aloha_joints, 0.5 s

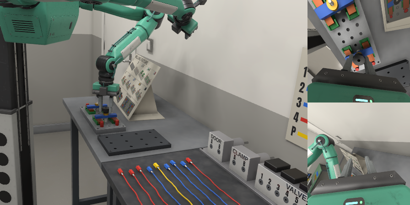R joints 94 32 -99 90 -35 39 -27, 630 40 449, -3 88 -48, 83 -25 -51, 40. L joints 80 15 -134 122 52 -59 -150, 309 68 80, 0 0 -100, 100 -2 0, 35. Torso joints 915. Base. Camera 727 -1286 549, -14 95 -29, 98 16 6
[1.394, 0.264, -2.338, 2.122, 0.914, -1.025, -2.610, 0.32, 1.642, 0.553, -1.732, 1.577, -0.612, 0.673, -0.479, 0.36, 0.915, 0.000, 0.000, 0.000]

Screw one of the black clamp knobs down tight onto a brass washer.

[1.337, 0.314, -2.271, 2.121, 0.911, -1.096, -2.351, 0.41, 1.642, 0.552, -1.733, 1.577, -0.612, 0.672, -0.478, 0.36, 0.915, 0.000, 0.000, 0.000]
